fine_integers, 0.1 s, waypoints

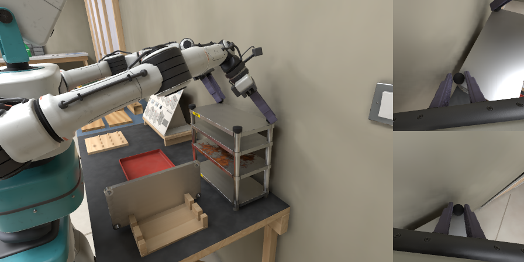R 723 -130 318, 50 -35 -79, -58 -82 0, 28. L 714 170 318, 34 -46 -82, -80 -60 1, 33. Base. Camera 192 -678 582, 39 84 -38, 89 -44 -5
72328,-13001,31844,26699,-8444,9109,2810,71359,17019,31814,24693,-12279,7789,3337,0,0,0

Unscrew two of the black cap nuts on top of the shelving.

72296,-12965,31957,26729,-8368,9162,170,71289,16962,31904,24748,-12319,7811,43,8,-4,-5
